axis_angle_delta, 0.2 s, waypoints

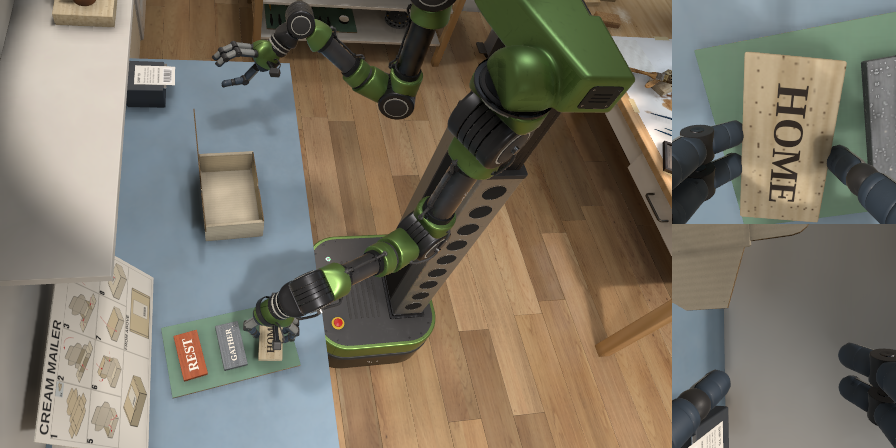R 547 -243 271, 93 32 -21, 20 6 98, 69, tips 0 -44 146, 12 43 147, -12 43 147. L 464 392 56, -1 4 -100, 99 -11 -2, 50, tips 0 35 145, 12 -32 146, -12 -32 147. Base. Camera 587 846 1313, -21 -50 -84, -98 14 17

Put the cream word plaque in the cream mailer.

right position: 0.0 -0.1 0.0; rotation: 0.54 -0.84 0.08 0.1; gripper: 6.9; thumb: 0.0 0.0 0.0; index: 0.0 0.0 0.0; middle: 0.0 0.0 0.0
left position: 0.7 -3.2 4.0; rotation: 0.23 -0.07 -0.97 14.5; gripper: 3.6; thumb: 0.0 -0.9 -0.1; index: 0.0 0.7 -0.1; middle: 0.0 0.7 -0.1
base: 0.0 0.0 0.0
